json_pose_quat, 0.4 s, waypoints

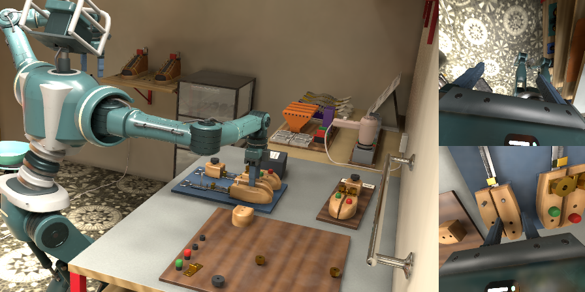R 467 -456 72, 1 -3 -100, 90 43 -1, 39. L 301 288 316, 0 0 -100, 0 -100 0, 110. Base. Camera -756 -1481 728, 68 66 -32, 72 -69 7
{"right": {"position": [0.467, -0.456, 0.072], "rotation": [0.011, 0.532, 0.847, -0.012], "gripper": 0.039}, "left": {"position": [0.301, 0.288, 0.316], "rotation": [0.000, -1.000, 0.000, 0.000], "gripper": 0.110}, "base": [0.000, 0.000, 0.000]}

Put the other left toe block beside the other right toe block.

{"right": {"position": [0.467, -0.457, 0.073], "rotation": [0.008, 0.532, 0.846, -0.008], "gripper": 0.069}}
